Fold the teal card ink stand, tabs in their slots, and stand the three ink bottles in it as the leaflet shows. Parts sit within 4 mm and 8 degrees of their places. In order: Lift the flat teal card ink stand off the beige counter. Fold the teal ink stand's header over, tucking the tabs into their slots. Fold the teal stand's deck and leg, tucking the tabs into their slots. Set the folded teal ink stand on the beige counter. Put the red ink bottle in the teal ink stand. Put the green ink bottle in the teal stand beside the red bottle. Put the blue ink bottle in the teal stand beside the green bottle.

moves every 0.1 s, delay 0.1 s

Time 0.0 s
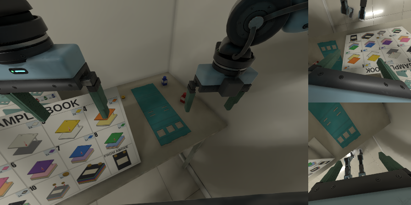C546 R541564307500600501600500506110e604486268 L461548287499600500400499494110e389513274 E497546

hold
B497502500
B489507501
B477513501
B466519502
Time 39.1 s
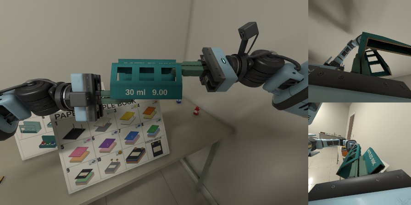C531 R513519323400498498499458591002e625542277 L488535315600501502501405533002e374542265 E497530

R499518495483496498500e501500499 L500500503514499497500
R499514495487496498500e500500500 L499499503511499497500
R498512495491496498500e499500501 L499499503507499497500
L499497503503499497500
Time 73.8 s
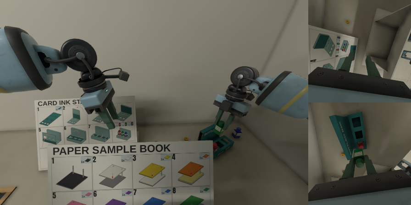C531 R578587346485598491550500413029e619547284 L468566327521598501505500400038e397517278 E497530

R519536504
R507536502
R501531500
R499522500500501500500
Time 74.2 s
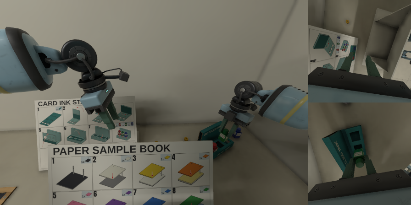C531 R585601347485598491548500412029e622552281 L468566327521598501505500400038e397517278 E497530

R500516500
R500509500
hold
R500500500
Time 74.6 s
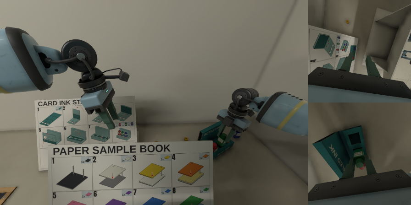C531 R585607347485598491547500412029e622555281 L468566327521598501505500400038e397517278 E497530

hold
R500500500
R499500501
R497501502
R498503501
R499505500
R500506500
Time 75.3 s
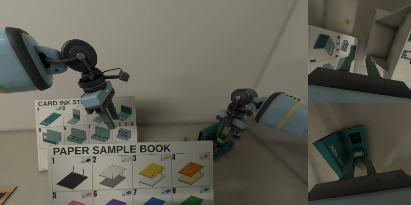C531 R584608348485598491547500412029e622556281 L468566327521598501505500400038e397517278 E497530

R500506500
R500506500
R499505500
R499505500
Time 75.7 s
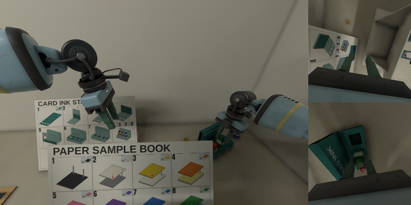C531 R584611348485598491547500412029e622557281 L468566327521598501505500400038e397517278 E497530

R500505500
R500506500
R500506500
R500506500
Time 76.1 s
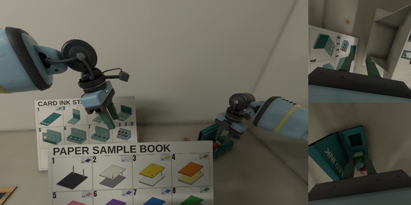C531 R584613348485598491547500412029e621558281 L468566327521598501505500400038e397517278 E497530

R500505500
R500505500
R500506500
R500506500
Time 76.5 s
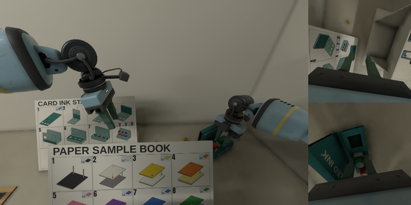C531 R584615348485598491547500412029e621559281 L468566327521598501505500400038e397517278 E497530

R500505500
R500500500
hold
hold
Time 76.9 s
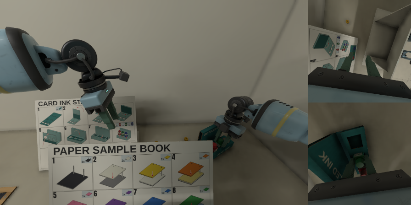C531 R584616348485598491547500412029e621559281 L468566327521598501505500400038e397517278 E497530

hold
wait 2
R500500500500500500517
hold
hold
